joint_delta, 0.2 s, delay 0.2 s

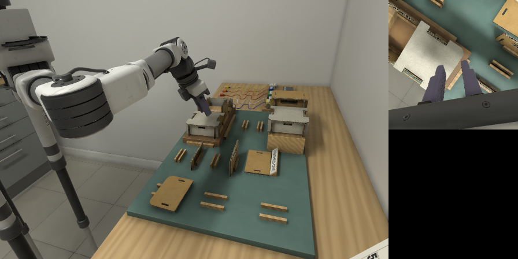R joints 57 93 -85 126 -102 76 48, 706 82 152, 37 17 -91, 41 -91 0, 26. Torso joints 655. Base. Camera 642 -669 481, 3 88 -47, 100 -6 -7

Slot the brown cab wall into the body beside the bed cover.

R599449506451562417171500 T492 B500500500
